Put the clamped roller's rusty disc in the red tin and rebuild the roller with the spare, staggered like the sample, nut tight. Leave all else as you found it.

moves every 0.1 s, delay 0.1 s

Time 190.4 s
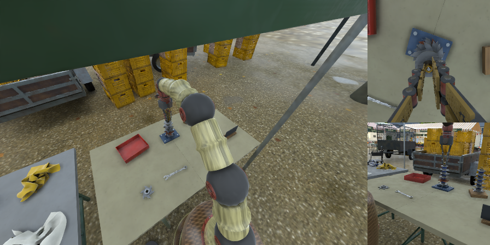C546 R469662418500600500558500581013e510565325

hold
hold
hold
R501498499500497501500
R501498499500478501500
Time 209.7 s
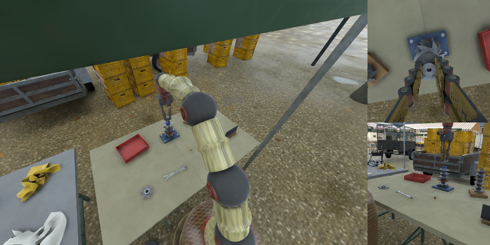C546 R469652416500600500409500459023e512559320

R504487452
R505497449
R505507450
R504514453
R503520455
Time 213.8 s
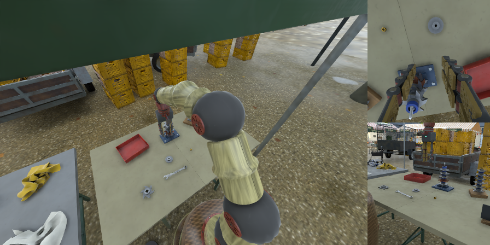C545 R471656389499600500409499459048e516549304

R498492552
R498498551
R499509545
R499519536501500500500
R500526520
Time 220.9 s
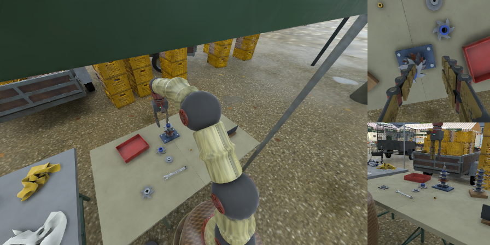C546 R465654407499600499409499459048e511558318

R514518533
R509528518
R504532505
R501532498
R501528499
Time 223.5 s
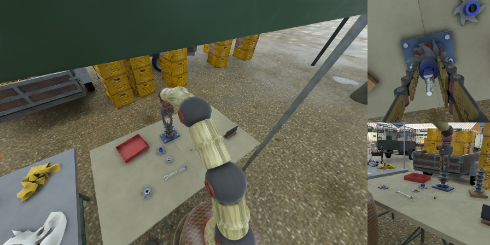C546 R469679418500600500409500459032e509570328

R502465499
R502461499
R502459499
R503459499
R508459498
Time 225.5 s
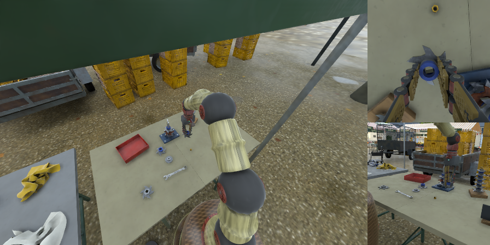C546 R507697410500600500409500459032e525567327

R501523498
R501516498
R500510499
R501507499500500500511
R501503500
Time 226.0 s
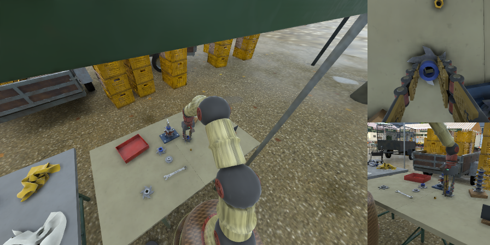C546 R507708409500600500409500459032e525572331

hold
hold
hold
hold
hold
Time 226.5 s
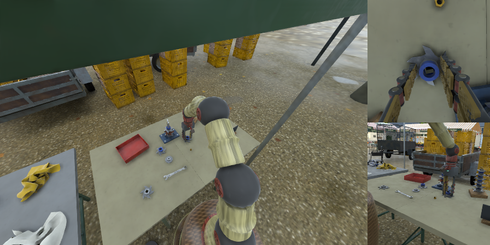C546 R507709410500600500409500459043e525572331

hold
R501488499
R501476499500500500505
R500462499
R500454499
R498448500
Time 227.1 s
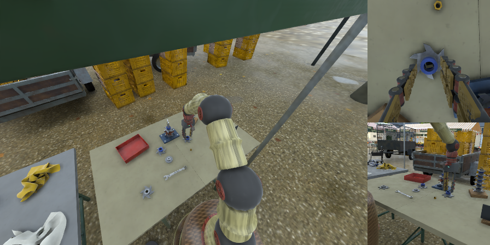C546 R507697409500600500409500459043e526565325

R495449500
R491449502
R488450503
R482452504
R476455504
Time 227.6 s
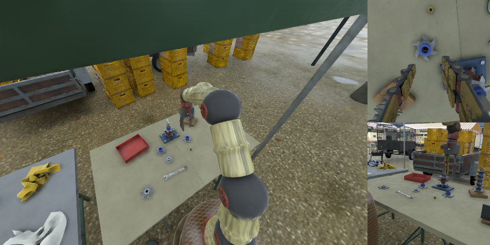C546 R502670411500600500409500459048e525556318

R468462506
R462469508
R457479509
R454489509
R457502509
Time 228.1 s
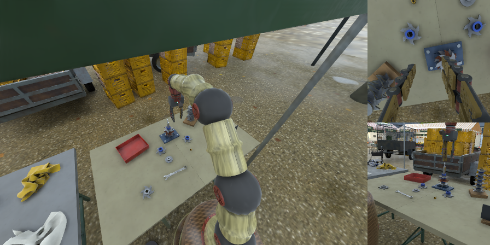C546 R482654415500600500409500459048e516559321

R464514507
R480526504
R494533501
R502535499
R502534499
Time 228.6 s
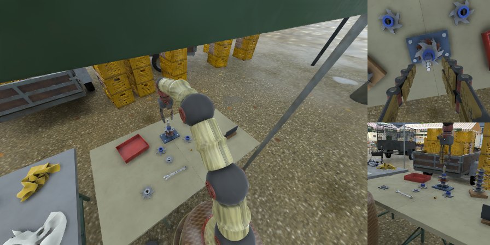C546 R469666418501600500409500459048e510567327

R501531499
R501528499
R501521499
R502517499
R502513499
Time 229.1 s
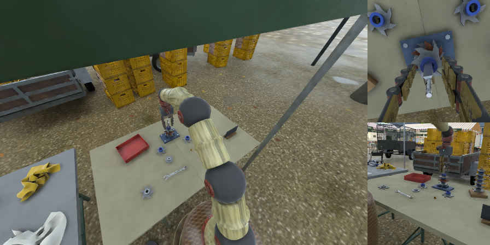C546 R469682418500600500409500459048e509572330

R502510499
R501504499
hold
hold
R501498499500500500460
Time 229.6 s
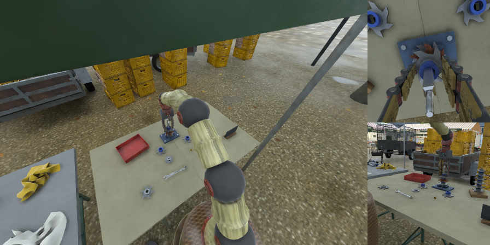C546 R469686418500600500409500459048e508573330

R501498499500500500460
R501498500500500500460
hold
R501498499500500501460
R501498499500500501461
hold
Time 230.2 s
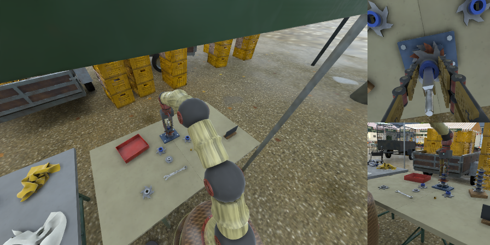C546 R469686418500600500409499459033e508573331

hold
hold
hold
hold
hold
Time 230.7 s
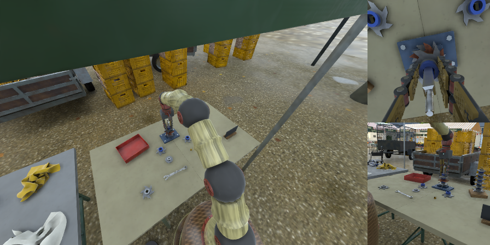C546 R469686418500600500409499459032e508573331

R502487499
R502476499
R502466499501500500500
R502462499
R501460499
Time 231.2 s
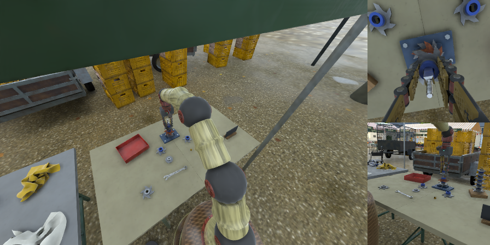C546 R469676418500600500409500459032e510568327

R502460499
R502461499
R502461498
R505461492
R509463484
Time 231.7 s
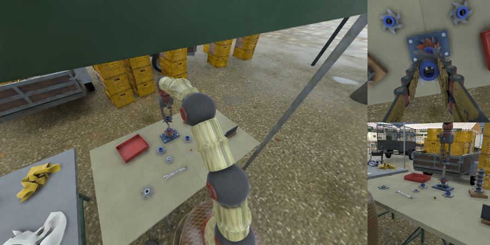C546 R469655418500600501409500459032e512561322

R517477471
R524494460
R526512458
R523523462
R518535470
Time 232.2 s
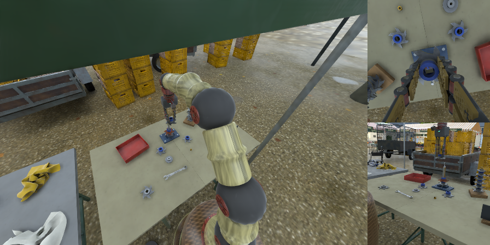C545 R479652401499600501409500459032e519550307

R514541476
R511545481
R510547485
R508548488
R506548491
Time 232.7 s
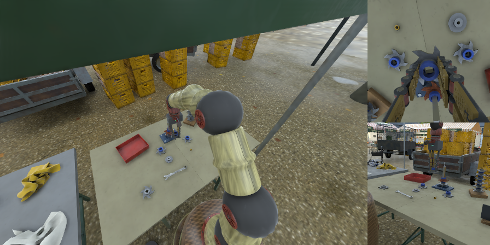C546 R486677389500600500409500459032e520553308

R504546494
R503544496
R502537497
R502529498
R502521499
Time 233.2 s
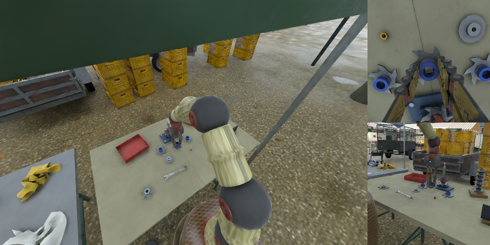C546 R487701387500600500409500459032e516561316

R501515499
R501510499
R501507499500500500511
hold
hold
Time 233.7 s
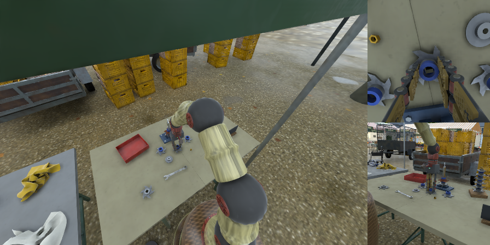C546 R487708387500600500409500459032e515565319

R501499499
hold
hold
hold
hold
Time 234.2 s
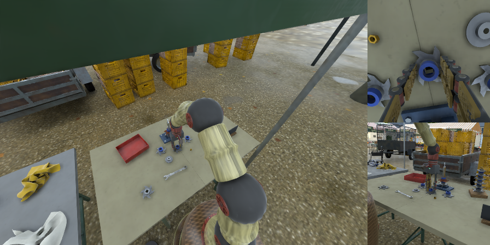C546 R487709387500600500409500459043e515565319

R501487500
R501474500500500500505
R501460500
R501451500
R499445502
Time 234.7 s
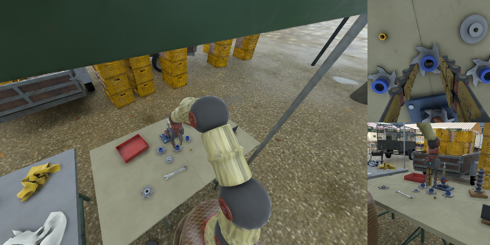C546 R487693387500600501409500459043e518557312

R498445504
R496446509
R493447513
R490451519
R486455525
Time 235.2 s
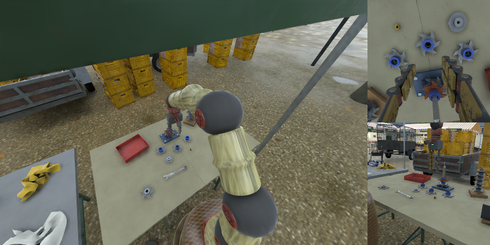C545 R483665394500600500409500459048e520550306

R482464532
R478473538
R476487542
R476499542
R483517530
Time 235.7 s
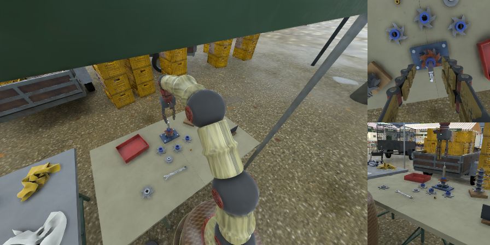C546 R472654414500600499409500459048e513560321

R492530516
R498536505
R501536500
R501538499
R501538499
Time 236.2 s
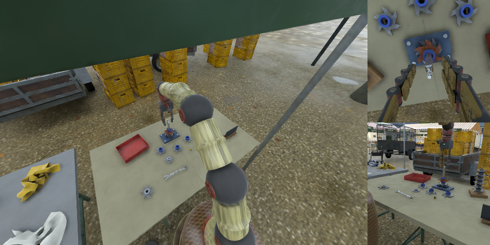C546 R469673418500600500409500459048e509568328

R501535499
R501530499
R501524499
R501518499
R501514499
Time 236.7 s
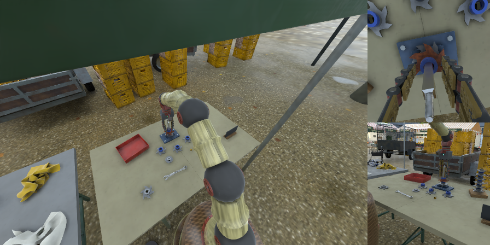C546 R469689418500600500409500459048e508574331

R502511499
R502505499
R501500499
hold
R501498499500500500460
R501498499500500500460
R501498500500500500460
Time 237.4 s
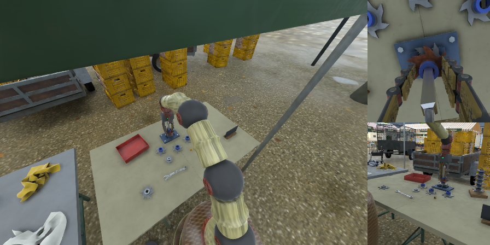C546 R469693418500600500409500459048e507576332

hold
R502498499500500501460
R502498499500500501461
hold
R501498499
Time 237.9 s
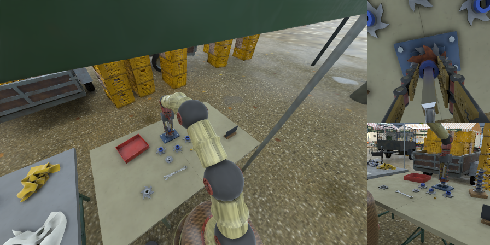C546 R469693418499600500409499459033e508576332

hold
hold
hold
hold
R501488499
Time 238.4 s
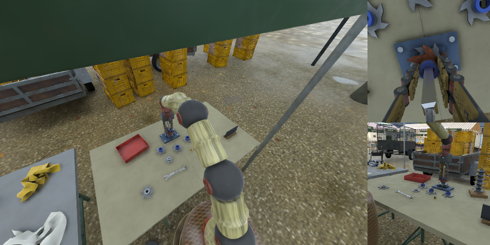C546 R469693418500600500409500459032e508576332

R501476499
R502465499
R502462499
R502461499
R502461499
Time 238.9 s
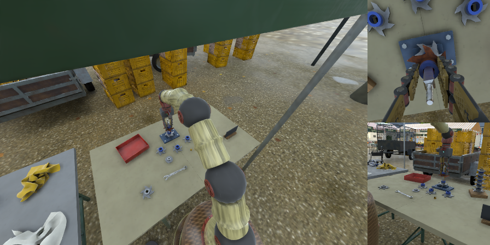C546 R469679418499600500409499459032e510569328

R501460499
R502461499
R502462499
R499462498
R489462494500499500500
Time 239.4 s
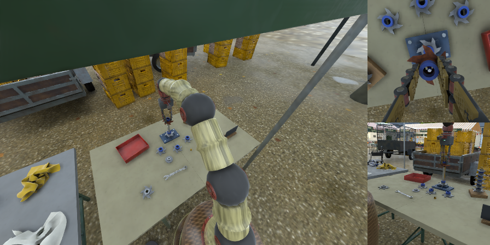C546 R469658418499600500409499459032e511563324

R478467488500498500500
R466478483500497500500
R457490479500497500500
R454497478500498500500
R454498477500498500500
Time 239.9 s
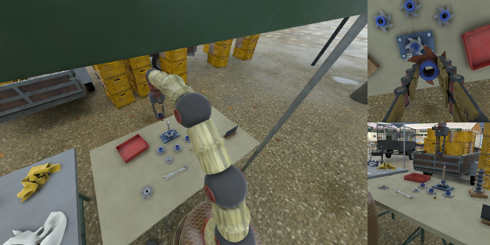C546 R452647410500600500411500455032e503562320

R455499477500497501500
R455502477500497501500
R455505477500498501500
R456509478500498501500
R457515479500497501500
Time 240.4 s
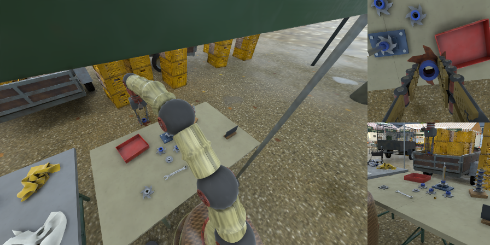C546 R427649399500600500413501451032e491567317

R459519480500497501500
R463526481500497501500
R468532483500497501500
R475539486500497501500
R480543489500497501500
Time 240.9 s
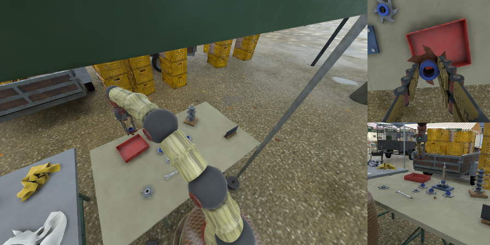C546 R406664389500600500416500446032e479576316

R487543492500497501500
R492540495500497501500
R498534497
R501527498500499500500
R501518499
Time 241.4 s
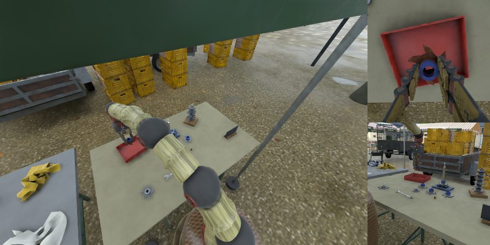C546 R400687386500600500418500443032e474585318

R501512499
R502505499
hold
hold
hold
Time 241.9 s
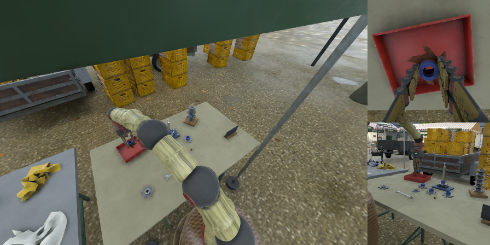C546 R400692386500600500418500442032e474587319

hold
R501508499
R502517499
R502524498
R501522499
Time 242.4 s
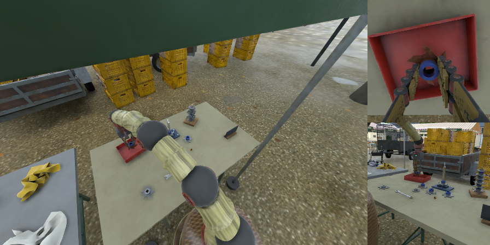C546 R400699386500600500418500442032e472590320

R501518499
R502512499
R502508499
R501505499501500501510
R501502499
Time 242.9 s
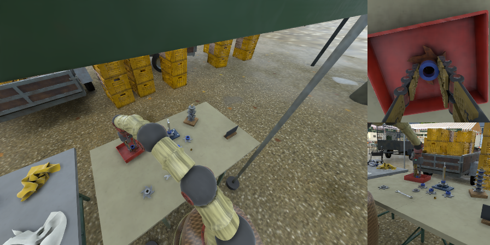C546 R400707386500600500418500442032e471593321

R501499499500500500500
hold
hold
hold
R502497499
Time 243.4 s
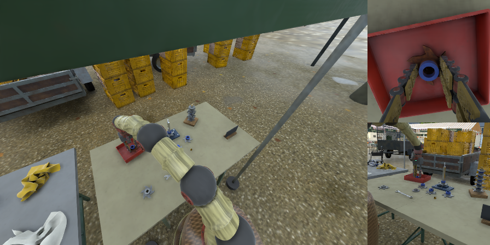C546 R400707386500600500418500442042e471594321

hold
hold
hold
R501495499
R501491499
R501490499
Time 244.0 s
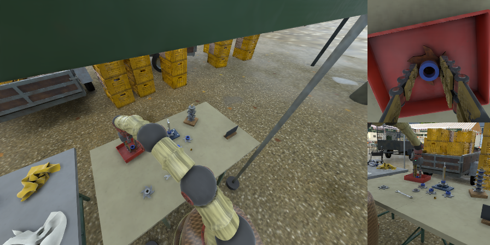C546 R400706386500600500418500442042e471593321

R502493499
R502496499
hold
R501498499500500500460
R501498499500500500460
R501498499500500500460
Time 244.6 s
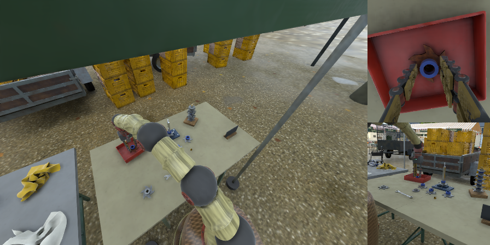C546 R400705386500600500418500442042e471592321

hold
R501498499500500500463
hold
hold
hold
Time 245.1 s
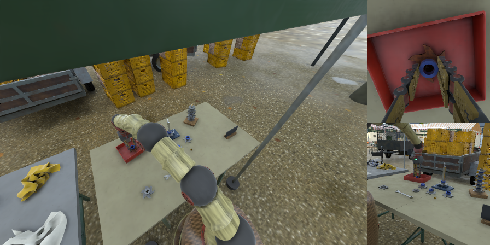C546 R400705386500600500418500442032e471592321

hold
hold
R502487499
R503476497
R508470488500503501500
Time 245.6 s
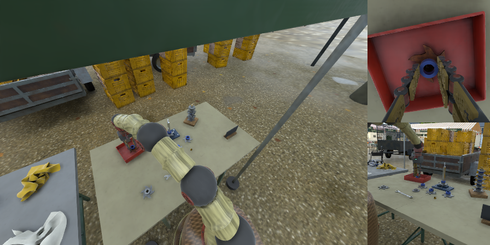C546 R400702386500600500418500442032e473589319

R515474475500507500500
R521481465500510500500
R524489458500511500500
R526495454499511499500
R526496454499511499500
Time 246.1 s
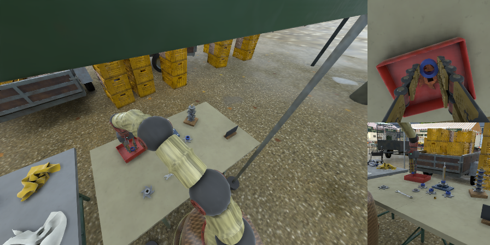C546 R410692370499600501410500456032e481571307

R526497455499511500500
R526498455499511500500
R527498455499511499500
R527498454499510499500
R526498454499510500500
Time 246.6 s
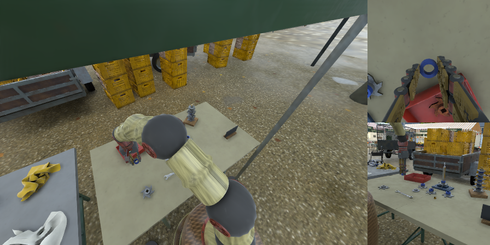C545 R423692345499600501403500475032e492558293

R526499455499511500500
R526500455499511500500
R526501455499510500500
R525502457499510499500
R522502462499510499500
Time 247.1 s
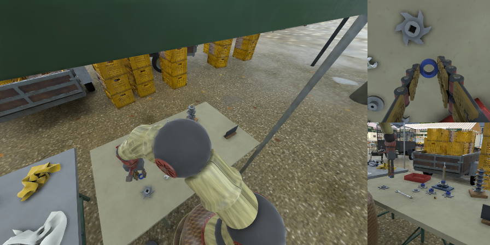C545 R437693321499600501400499495032e502550280

R517505470499509500500
R513508478499507500500
R508510488
R503510496
R501506499
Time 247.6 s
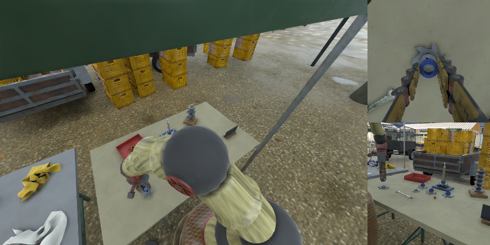C545 R444698309500600500400500507032e503550277

hold
hold
hold
R501504500
R502511501
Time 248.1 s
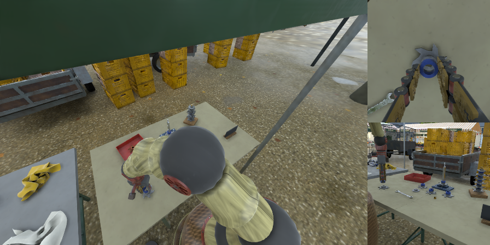C545 R444699309500600500400500507032e502550277

R502512501
R502509501
R502506500
R501505499500501500511
hold
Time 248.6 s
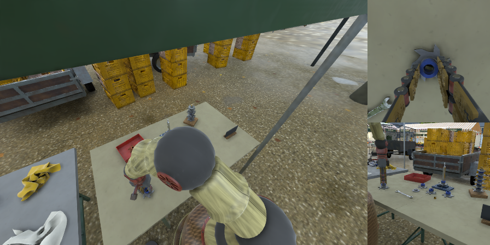C545 R444705310500600500400500507032e499553279

hold
hold
hold
hold
hold
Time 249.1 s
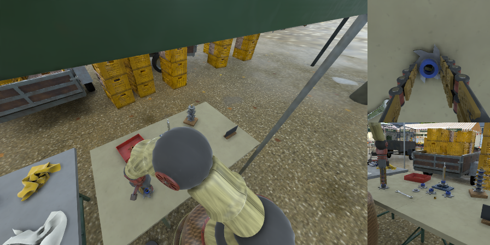C545 R444706310500600500400500508043e499553279

hold
R501504500e493502504
R501508500500500501460e490505506
R501506500500500500460e493505505
R502501499500499500460e497503502
Re498501501
